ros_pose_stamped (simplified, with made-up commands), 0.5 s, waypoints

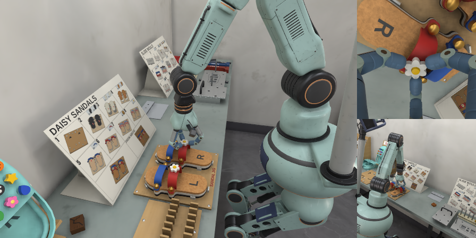R 338 114 75, -1 -2 -100, 100 2 -1, 29, tips 0 -23 131, 19 11 131, -20 11 131. Base. Camera 201 724 587, 21 -81 -54, -97 -24 -1
pose: {position: {x: 0.3382, y: 0.1137, z: 0.0747}, orientation: {x: 0.700, y: 0.714, z: -0.013, w: 0.005}}
gripper: {position: 0.0293}
thumb: {thumb_x: 0.0000, thumb_y: -0.0235, thumb_z: 0.1309}
index: {index_x: 0.0188, index_y: 0.0105, index_z: 0.1306}
middle: {middle_x: -0.0203, middle_y: 0.0105, middle_z: 0.1311}
base: {forward: 0.0000, left: 0.0000, turn_left: 0.000}

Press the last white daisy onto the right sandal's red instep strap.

pose: {position: {x: 0.3381, y: 0.1138, z: 0.0803}, orientation: {x: 0.700, y: 0.714, z: -0.013, w: 0.005}}
gripper: {position: 0.0415}
thumb: {thumb_x: 0.0000, thumb_y: -0.0305, thumb_z: 0.1317}
index: {index_x: 0.0269, index_y: 0.0151, index_z: 0.1321}
middle: {middle_x: -0.0265, middle_y: 0.0154, middle_z: 0.1319}
base: {forward: 0.0002, left: -0.0004, turn_left: 0.000}
